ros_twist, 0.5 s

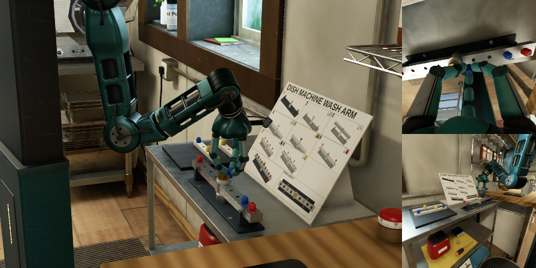R 349 -129 110, 1 1 -100, -80 -60 -1, 11, tips 0 -13 152, 12 7 152, -12 7 152. Base. Camera -440 -1240 621, 51 81 -29, 85 -53 1

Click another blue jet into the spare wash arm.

twist: {linear: {x: -0.013, y: -0.018, z: -0.021}, angular: {x: 0.00, y: 0.00, z: 0.00}}
gripper: {position: 0.000}
thumb: {thumb_x: 0.000, thumb_y: -0.012, thumb_z: 0.009}
index: {index_x: 0.013, index_y: 0.008, index_z: 0.012}
middle: {middle_x: -0.014, middle_y: 0.007, middle_z: 0.012}
cmd_vel: {linear: {x: 0.000, y: 0.000}, angular: {z: 0.000}}
